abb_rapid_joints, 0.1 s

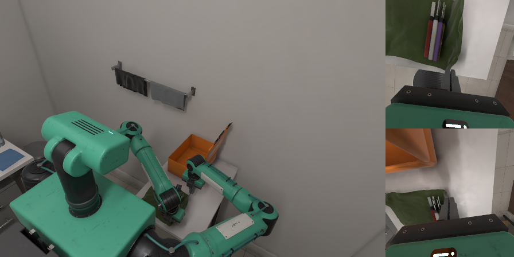R joints 76 30 -92 101 76 -84 70, 556 -88 76, 1 0 -100, 3 -100 0, 2. L joints 83 1 -106 115 -114 84 -61, 370 -93 76, 21 1 -98, 2 -100 0, 2. Torso joints 653. Base. Camera -135 -372 1063, 72 34 -61, 49 -86 10
T_ROB_R: MoveAbsJ [76.4,29.6,-91.5,100.6,76.1,-84.2,70.5], vmax, fine, tool0;
T_ROB_R: g_MoveTo 1.8;
T_ROB_L: MoveAbsJ [83.4,0.9,-106.4,115.3,-114.0,84.1,-60.5], vmax, fine, tool0;
T_ROB_L: g_MoveTo 1.6;
Set_torso [653.5];
Set_base [0.0,0.0,0.0];

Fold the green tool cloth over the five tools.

T_ROB_R: MoveAbsJ [77.2,27.9,-91.6,100.0,76.9,-84.6,71.4], vmax, fine, tool0;
T_ROB_R: g_MoveTo 3.4;
T_ROB_L: MoveAbsJ [84.2,2.7,-106.1,117.5,-113.6,84.5,-60.3], vmax, fine, tool0;
T_ROB_L: g_MoveTo 3.2;
Set_torso [651.8];
Set_base [0.0,-0.1,0.0];
